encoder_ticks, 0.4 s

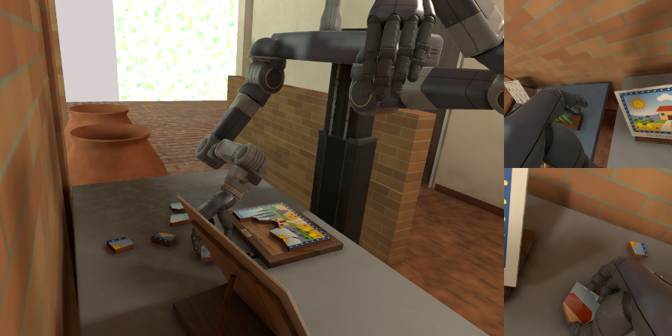R joints 5 36 -78 92 -3 -86 100, 449 77 26, 11 29 -95, 94 -34 0, 30, tips 15 15 124, 15 77 125, 6 44 70, -10 40 63, -21 39 57. L joints 81 103 -43 98 81 -109 44, 402 411 442, 0 0 -100, -87 -50 0, 96, tips 15 12 123, 21 -106 124, 4 -106 125, -13 -107 122, -28 -104 102. Torso joints 582. Base. Camera 829 689 475, -59 -74 -32, -79 61 6
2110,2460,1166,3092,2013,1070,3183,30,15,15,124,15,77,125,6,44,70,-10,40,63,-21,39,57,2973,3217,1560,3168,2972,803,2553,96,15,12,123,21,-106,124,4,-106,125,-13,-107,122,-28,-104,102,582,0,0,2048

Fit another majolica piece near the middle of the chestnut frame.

2253,2418,1037,3308,2020,1030,3063,16,16,30,122,17,61,123,6,44,66,-10,40,58,-21,39,54,2973,3219,1562,3167,2973,802,2554,96,15,12,123,21,-106,124,4,-106,125,-13,-107,122,-28,-104,102,581,0,0,2048
